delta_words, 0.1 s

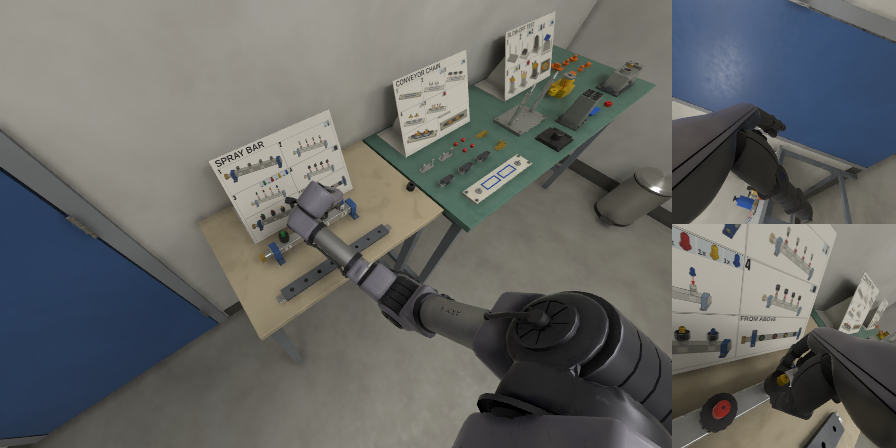R -38 714 528, -2 100 0, 26 1 97, 13, tips 15 26 124, 22 66 126, 5 44 64, -12 41 57, -28 39 52. L -500 725 -164, -67 72 -18, 66 45 -61, 96, tips 15 12 123, 26 -105 124, 5 -106 125, -16 -106 122, -40 -102 103. Base. Head -53 56. Camera 1655, 0 83 56, 100 0 0

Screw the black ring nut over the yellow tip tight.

R left 1 near 1 cw 26 tipright 1 close 13t503510498i499490497m500501500r500502499l500501500 L right 0 tipaway 0 B500500500
